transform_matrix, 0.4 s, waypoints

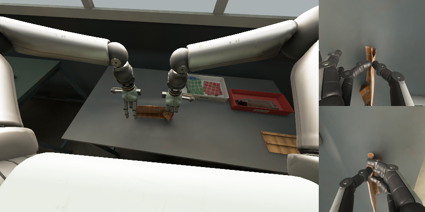R 452 -34 930, 0 1 -100, -100 5 0, 0, tips 0 -8 144, 23 -3 145, 0 10 148, -23 0 145. L 463 180 931, 0 0 -100, 100 -4 0, 0, tips 0 9 145, 23 -78 145, 0 -9 146, -23 -78 145. Base. Head 5 56. Camera 126 7 1443, 55 5 -83, 9 -100 0
right matrix: -0.048 -0.999 -0.002 0.452 -0.999 0.048 0.006 -0.034 -0.006 0.002 -1.000 0.930; gripper: 0.000; thumb: 0.000 -0.008 0.144; index: 0.023 -0.003 0.145; middle: 0.000 0.010 0.148; ring: -0.023 0.000 0.145
left matrix: 0.044 0.999 0.003 0.463 0.999 -0.044 -0.004 0.180 -0.003 0.003 -1.000 0.931; gripper: 0.000; thumb: 0.000 0.009 0.145; index: 0.023 -0.078 0.145; middle: 0.000 -0.009 0.146; ring: -0.023 -0.078 0.145
base: 0.000 0.000 0.000
head: 0.086 0.978

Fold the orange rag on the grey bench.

right matrix: -0.049 -0.999 0.006 0.486 -0.999 0.049 0.007 -0.036 -0.007 -0.005 -1.000 0.903; thumb: 0.000 0.001 0.141; middle: 0.000 0.002 0.145; ring: -0.023 -0.001 0.145
left matrix: 0.043 0.999 0.006 0.497 0.999 -0.043 -0.003 0.179 -0.003 0.006 -1.000 0.903; thumb: 0.000 0.000 0.141; index: 0.023 -0.077 0.145; middle: 0.000 0.005 0.140
